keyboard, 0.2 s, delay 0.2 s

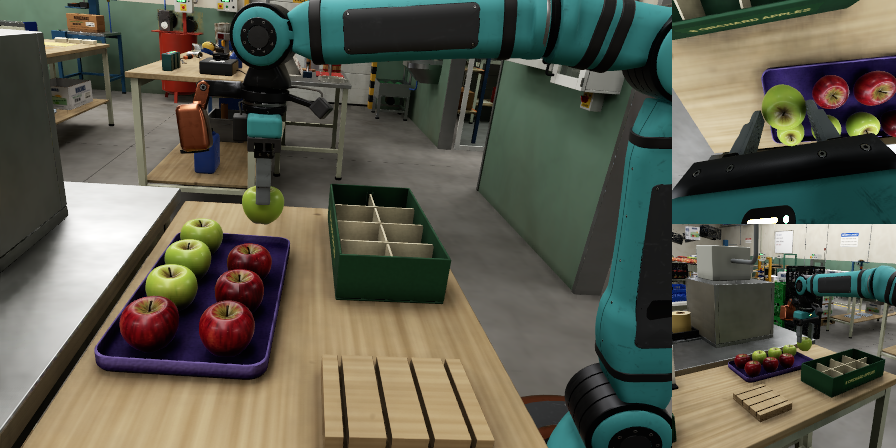R -94 258 735, 0 100 0, 14 0 -99, 59. Camera 1238, 3 39 92, 100 -8 0

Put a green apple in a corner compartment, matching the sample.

> d33 r4 w24 e7 x2
